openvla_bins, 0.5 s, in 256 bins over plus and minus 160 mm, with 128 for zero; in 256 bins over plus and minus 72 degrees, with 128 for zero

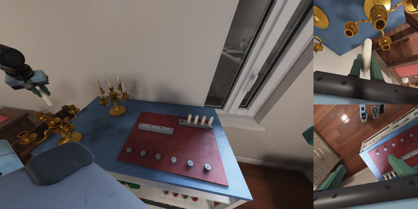R 249 55 103, 0 80 60, -86 -30 40, 110. L -569 -55 526, -22 54 81, -84 32 -43, 20. Base. Head 30 36. Camera 585, 0 -80 -59

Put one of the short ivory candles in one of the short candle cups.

128 128 128 128 128 128 255 60 151 134 134 112 118 1 128 128 128 128 128
